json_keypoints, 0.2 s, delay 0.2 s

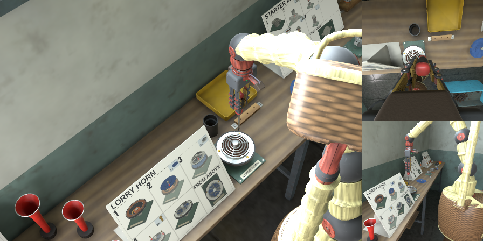R 562 70 267, 1 0 -100, 36 -93 1, 30. Base. Camera -312 505 1552, 56 -14 -82, -34 -94 -7
{"arm": {"points": [560.9, 70.1, 387.3, 553.2, 93.0, 267.1, 571.1, 46.2, 267.5]}, "base": [0.0, 0.0, 0.000]}

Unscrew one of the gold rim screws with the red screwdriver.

{"arm": {"points": [561.3, 69.9, 382.6, 558.3, 79.6, 262.6, 565.7, 60.6, 262.6]}, "base": [-0.1, -0.1, 0.000]}
